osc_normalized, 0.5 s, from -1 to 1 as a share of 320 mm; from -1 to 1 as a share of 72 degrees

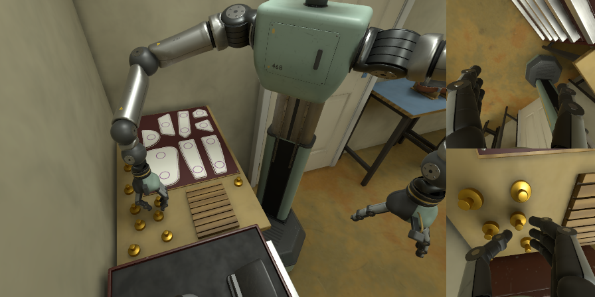R 548 -300 921, 6 22 -97, -76 65 9, 29, tips 0 -24 145, 23 23 147, 0 23 147, -23 23 146. L 380 382 1115, -1 0 -100, 0 -100 0, 126, tips 0 76 145, 23 -74 147, 0 -74 147, -23 -74 147. Base. Camera 866 166 1676, -64 -37 -67, -51 86 2

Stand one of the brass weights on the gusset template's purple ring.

[0.002, -0.001, -0.031, 0.000, 0.000, 0.000, 0.55, 0.000, 0.000, 0.000, 0.000, 0.000, 0.000, 0.000, 0.000, 0.000, 0.000, 0.000, 0.000, -0.001, -0.001, 0.001, 0.000, 0.000, 0.000, -1.00, 0.000, 0.000, 0.000, 0.000, 0.000, 0.000, 0.000, 0.000, 0.000, 0.000, 0.000, 0.000, 0.000, 0.000, 0.000]
